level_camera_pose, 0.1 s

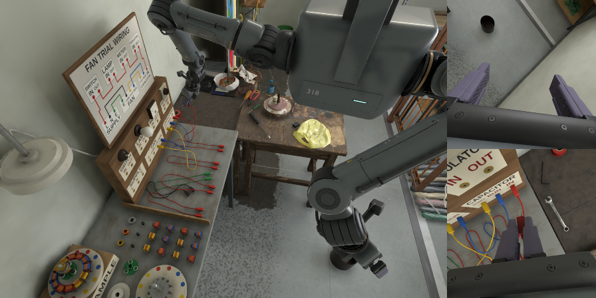R -228 827 1030, -37 91 17, 52 5 85, 12. L 322 653 205, 52 85 2, 39 -22 -89, 94. Camera 1040, -3 76 65, 100 4 0
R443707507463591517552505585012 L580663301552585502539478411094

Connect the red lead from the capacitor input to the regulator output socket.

R437705508442580516533504594000
